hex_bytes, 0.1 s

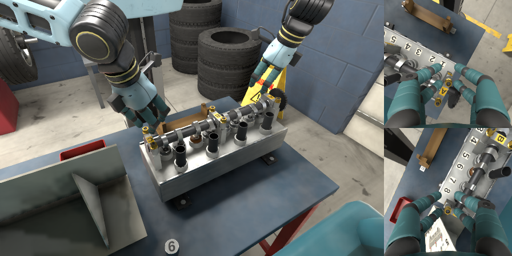R -99 311 379, 16 96 25, 84 0 -55, 22, tips 19 -19 131, 19 19 131, -19 19 131, -19 -18 131. L 199 313 547, -24 96 16, 57 1 82, 22, tips 19 19 131, 19 -19 131, -19 -18 131, -19 19 131. Base. Camera 509, 0 66 75, 100 0 0

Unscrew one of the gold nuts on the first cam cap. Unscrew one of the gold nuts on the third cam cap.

8028277F3762801A07D288008008008008008008008008008008008008008227ED760801A0DD218007F27FD800800800800800800800800800800800800
